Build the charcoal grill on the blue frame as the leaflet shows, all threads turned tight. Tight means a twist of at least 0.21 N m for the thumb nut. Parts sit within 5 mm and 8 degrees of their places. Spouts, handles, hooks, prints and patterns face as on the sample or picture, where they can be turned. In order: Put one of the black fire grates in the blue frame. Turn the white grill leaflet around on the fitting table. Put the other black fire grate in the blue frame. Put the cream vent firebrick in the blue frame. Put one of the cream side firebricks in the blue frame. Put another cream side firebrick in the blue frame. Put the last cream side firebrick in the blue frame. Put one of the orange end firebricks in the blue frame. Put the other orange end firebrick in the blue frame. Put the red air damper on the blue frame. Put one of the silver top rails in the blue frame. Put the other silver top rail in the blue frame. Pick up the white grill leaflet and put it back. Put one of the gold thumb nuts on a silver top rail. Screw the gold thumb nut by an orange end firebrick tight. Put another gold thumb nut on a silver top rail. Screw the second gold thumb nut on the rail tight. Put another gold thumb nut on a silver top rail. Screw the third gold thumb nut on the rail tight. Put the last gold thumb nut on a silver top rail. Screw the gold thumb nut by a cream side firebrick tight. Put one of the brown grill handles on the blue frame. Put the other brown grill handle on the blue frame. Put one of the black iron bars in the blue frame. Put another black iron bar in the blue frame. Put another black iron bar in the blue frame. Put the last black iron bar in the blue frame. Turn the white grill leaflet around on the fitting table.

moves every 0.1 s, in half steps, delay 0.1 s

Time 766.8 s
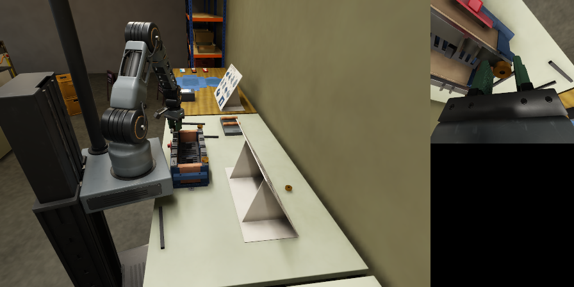C530 R456642520501600500414501551037e443526466

hold
hold
R500500500500500500463
hold
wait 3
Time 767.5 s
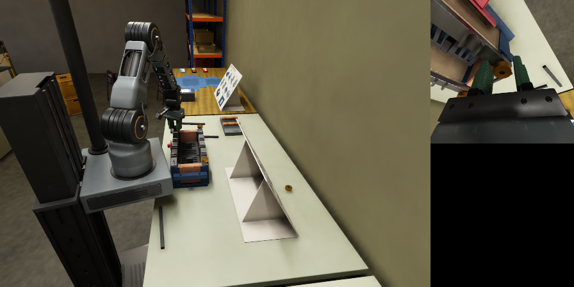C530 R456642520501600500411501545037e443526466

hold
R500498500500506500500
R500498500500530500500
R500498500500556500500
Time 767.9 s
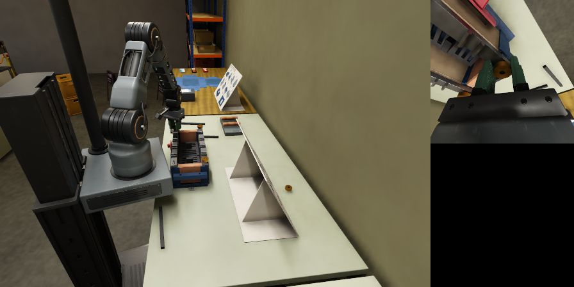C530 R456642520501600500411501546029e443526466

R500498500500582500500
R500498500500598500500
R500498500502604501500
R500498500502606501500
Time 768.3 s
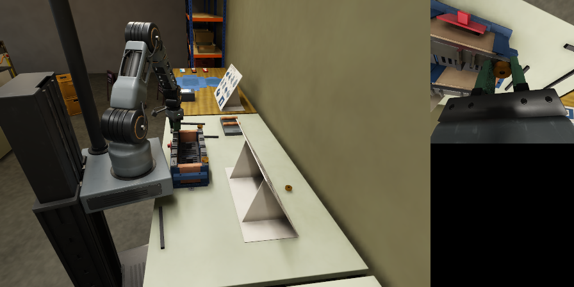C530 R456642520501600500448501586029e443526467

R500498500502606501500
R500498500502606501500
R500498500502608501500
R500498500502608501500
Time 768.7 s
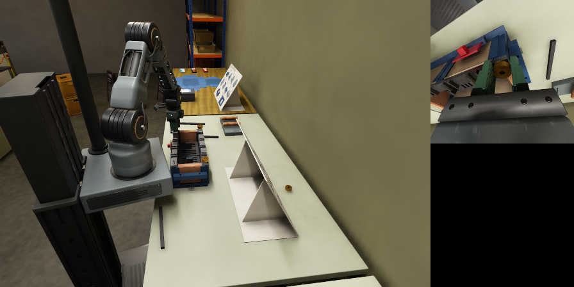C530 R456642520501600500513500599029e443526467

R500498500502606501500
R500498500502606501500
R500498500503606499500
R500498500503606499500
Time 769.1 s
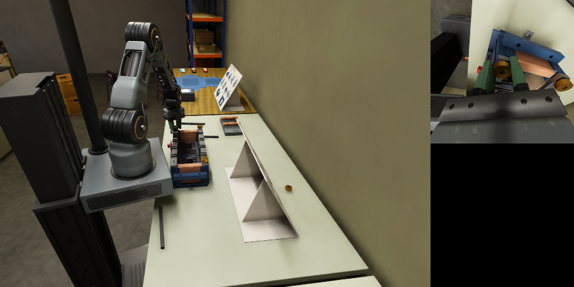C530 R456642520501600500585499552029e443526467

R500498500502608501500
R500498500500608500500
R500498500500606500500
R500498500502606501500
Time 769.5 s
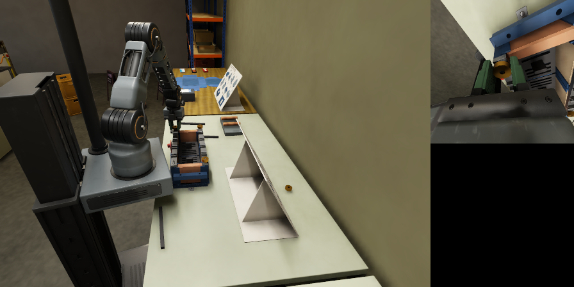C530 R456642520501600500597499477029e443526467

R500498500502606501500
R500498500502608501500
R500498500502608501500
R500498500502606501500
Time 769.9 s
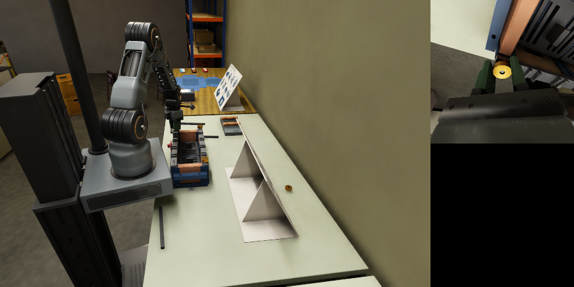C530 R456642520501600500561499421029e443526467

R500498500502606501500
R500498500502604501500
R500498500502592501500
R500498500502576501500
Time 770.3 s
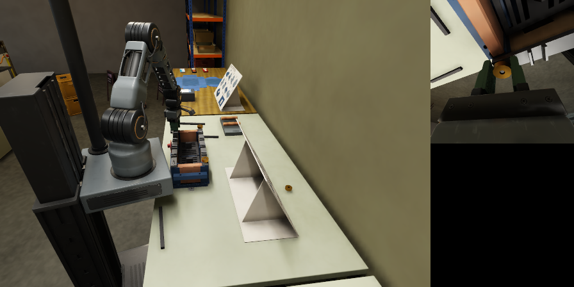C530 R456642520501600499488500401029e443526467

R500498500502552501500
R500498500503532499500
R500498500503522499500
R500498500502522501500
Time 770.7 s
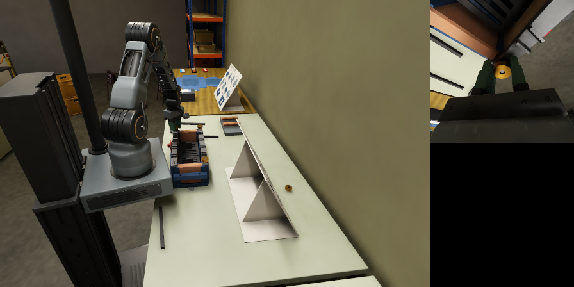C530 R456642520501600500441500419029e443526467

R500498500500522500500
R500498500500522500500
R500498500500522500500
R500498500500522500500
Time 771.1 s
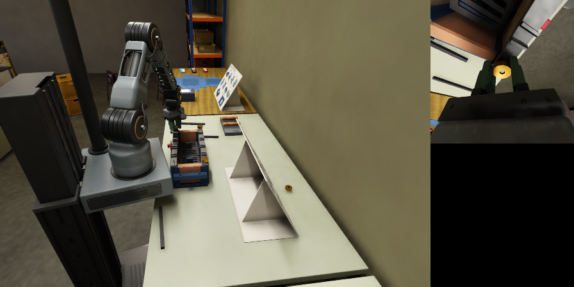C530 R456642520501600500429501430028e443526467

R500498500500520500500
R500498500500522500500
R500498500500524500500
R500498500500522500500
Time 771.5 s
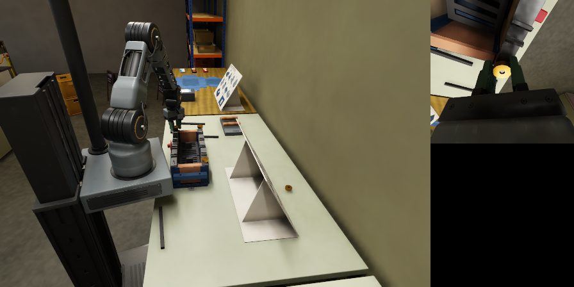C530 R456642520501600500419501441027e443526467

R500498500500518500500
R500500500500494500500
hold
hold
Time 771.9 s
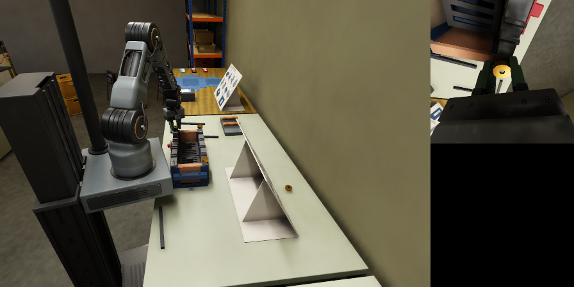C530 R456642520501600500415501448027e443526467

hold
hold
R500500500500498500513
hold
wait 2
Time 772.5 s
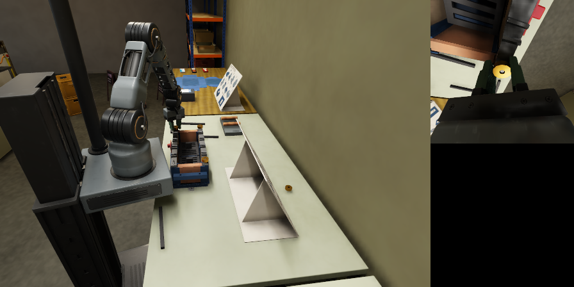C530 R456642520501600500416501446030e443526467

hold
hold
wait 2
R501484498500500500512
R503468499
